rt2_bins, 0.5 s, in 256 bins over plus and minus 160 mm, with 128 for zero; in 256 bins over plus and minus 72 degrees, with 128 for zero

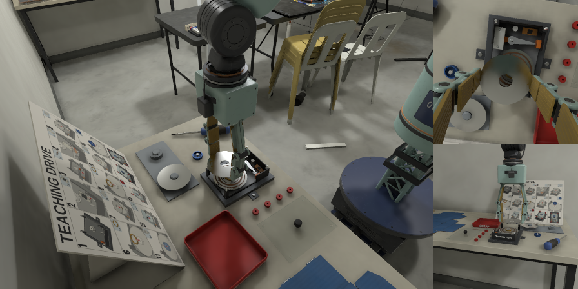R 913 -194 866, 1 0 -100, 0 100 0, 93. Base. Camera 1180 197 1360, -39 -62 -68, -84 55 -3

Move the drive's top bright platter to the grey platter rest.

0 176 52 132 128 128 128 134 128 128 128
